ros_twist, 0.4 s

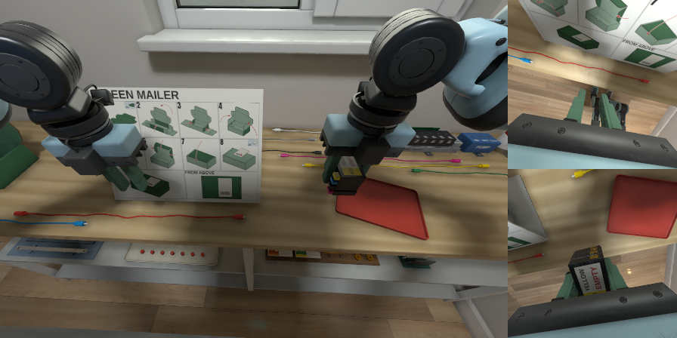R 454 -156 185, 0 0 -100, 0 -100 0, 42. L 426 246 176, 1 -1 -100, 3 -100 1, 26. Base. Camera 222 3 454, 67 3 -74, 4 -100 0

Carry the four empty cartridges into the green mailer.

right_twist: {linear: {x: 0.000, y: 0.000, z: 0.000}, angular: {x: 0.00, y: 0.00, z: 0.00}}
right_gripper: {position: 0.030}
left_twist: {linear: {x: 0.000, y: 0.000, z: 0.000}, angular: {x: 0.00, y: 0.00, z: 0.00}}
left_gripper: {position: 0.026}
cmd_vel: {linear: {x: 0.003, y: 0.025}, angular: {z: 0.000}}
